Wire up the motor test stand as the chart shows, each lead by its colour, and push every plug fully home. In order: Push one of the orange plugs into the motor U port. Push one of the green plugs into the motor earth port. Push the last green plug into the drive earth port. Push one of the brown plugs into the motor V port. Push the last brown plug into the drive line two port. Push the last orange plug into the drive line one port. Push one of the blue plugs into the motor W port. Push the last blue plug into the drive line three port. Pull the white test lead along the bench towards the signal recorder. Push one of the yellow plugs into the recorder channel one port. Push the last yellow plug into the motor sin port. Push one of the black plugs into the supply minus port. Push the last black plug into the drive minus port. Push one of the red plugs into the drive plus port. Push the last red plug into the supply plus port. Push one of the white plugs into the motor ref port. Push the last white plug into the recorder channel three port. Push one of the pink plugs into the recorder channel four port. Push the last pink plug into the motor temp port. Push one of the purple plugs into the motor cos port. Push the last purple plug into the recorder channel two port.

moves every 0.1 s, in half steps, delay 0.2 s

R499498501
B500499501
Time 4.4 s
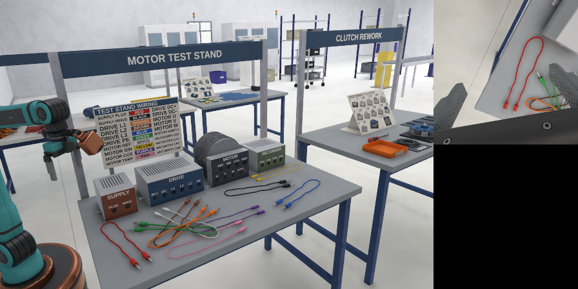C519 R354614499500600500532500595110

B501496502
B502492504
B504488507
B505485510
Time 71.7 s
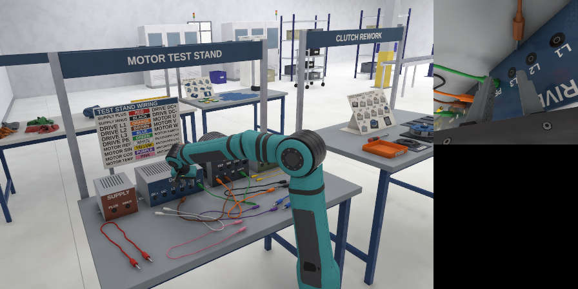C519 R454667567509585552402500518029

hold
R496502496
hold
hold
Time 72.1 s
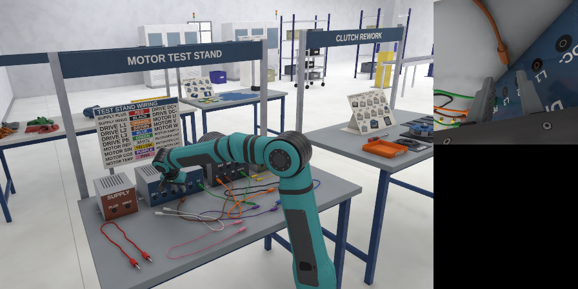C519 R446670562515586548404500529029

hold
hold
hold
R506498500
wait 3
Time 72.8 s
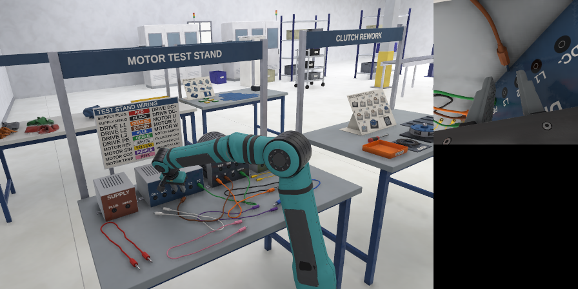C519 R446670562515587548404500529029

hold
R503510503509500498500
R504524507517502495500
R505546514526502493500
R506560519530502492500
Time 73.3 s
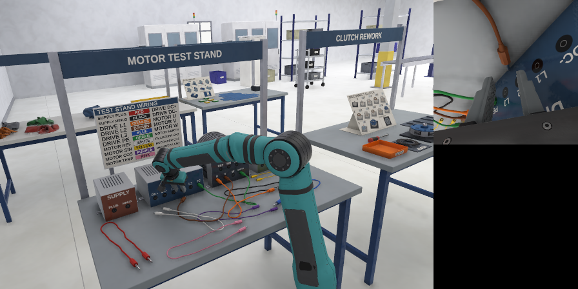C519 R446671562515586549404500529029

R506562519523500493500
R507554517514500495500
R508538512
R507522507
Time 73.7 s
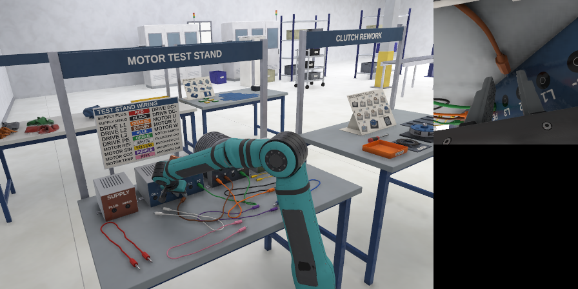C519 R447680565519577560405500530029

R504512504
hold
hold
hold
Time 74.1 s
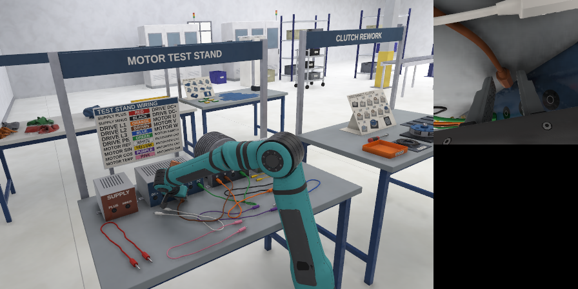C519 R448685567520575562405500530029

R503496500500500500471
hold
hold
hold
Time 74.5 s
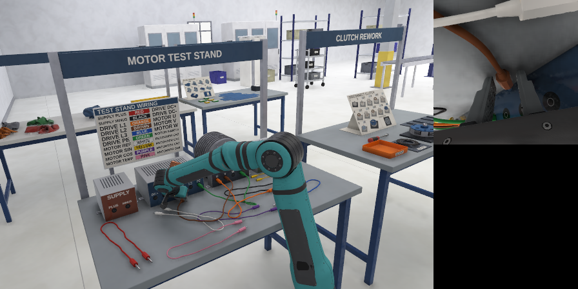C519 R448685567520575562405500530019

hold
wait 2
R498490489
R496482477501500501500
R490466455
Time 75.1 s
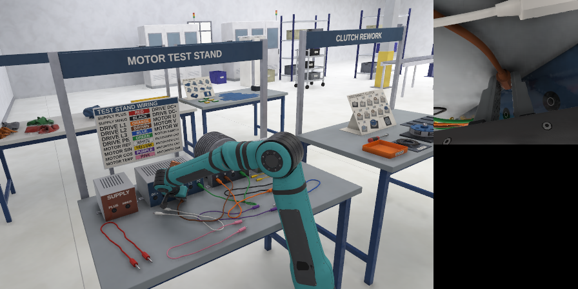C519 R448685567520576562405500530015

R486456443
R484446437500494500500
R488442441500486500500
R501438459500470500500
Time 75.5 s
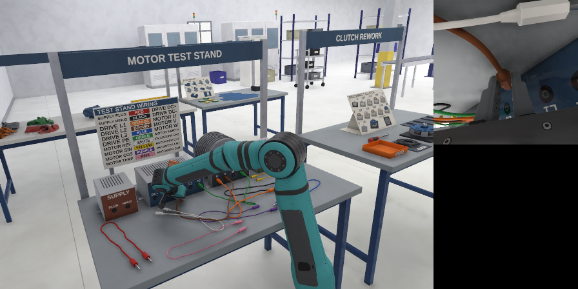C519 R446681561520575563405500530015

R514438480500454500500
R526440496499440501500
R532446506499432501500
R540466512499428501500
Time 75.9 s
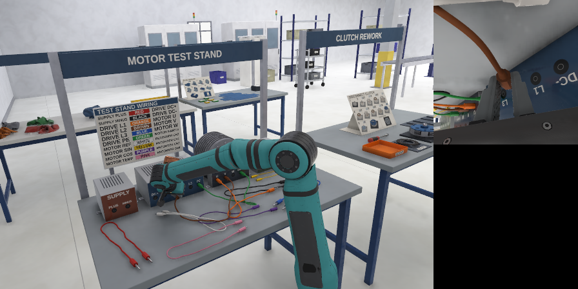C519 R445672554511575565401500517015

R544488517501426501500
R543514521501430501500
R535532525501438501500
R518542532501456501500
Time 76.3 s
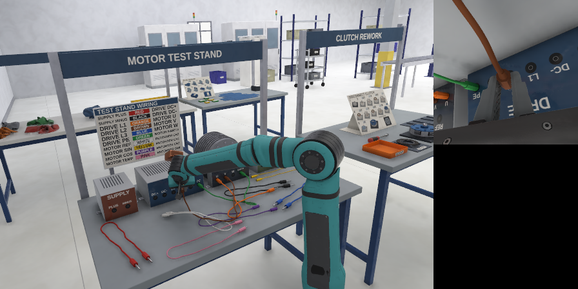C519 R450666556486576564403501478015

R502546538501472501500
R491538535
R490526528
R494512514
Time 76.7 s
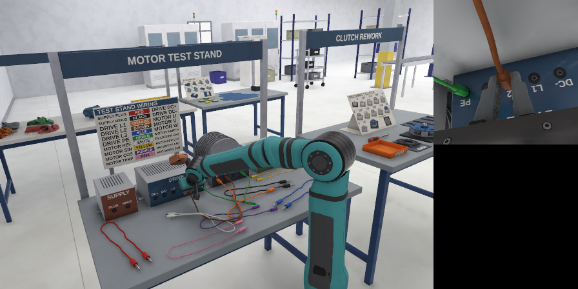C519 R454673560468575557413501451015

hold
hold
hold
R500498503499500501505
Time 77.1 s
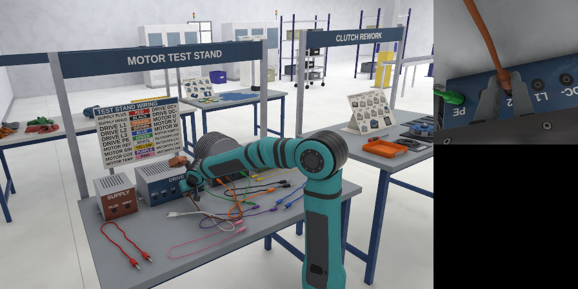C519 R452676564467575557414501449015

R498498507497500500500
R495498510
R494498511
R494498511
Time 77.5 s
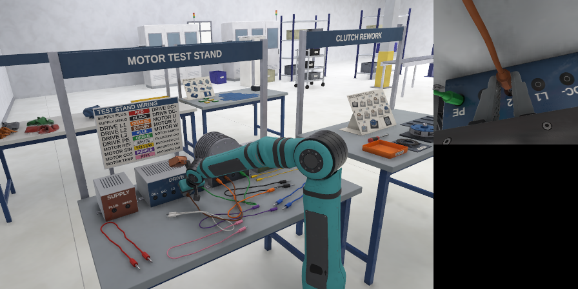C519 R452676565466576556414500449016

R495498512
R495498512
R495498512
R494498511
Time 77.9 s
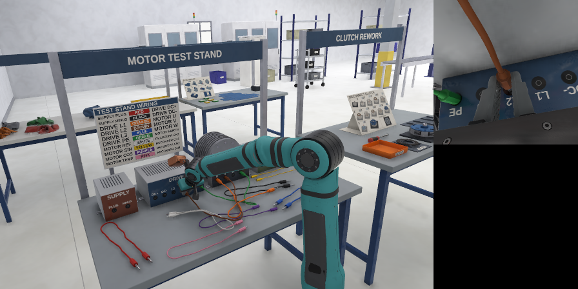C519 R451676567467576556414500449016

R494498511
R494498514
R492498515
R492498515
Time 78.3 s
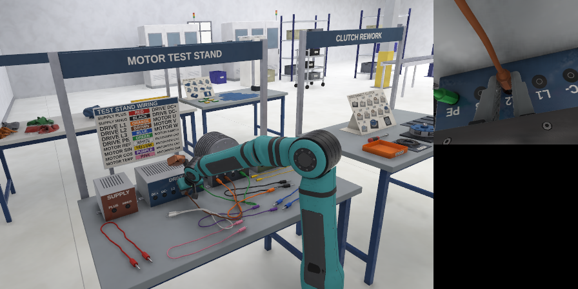C519 R450676568467576556414500449016

R492498515
R491498516
R490498519
R491498516
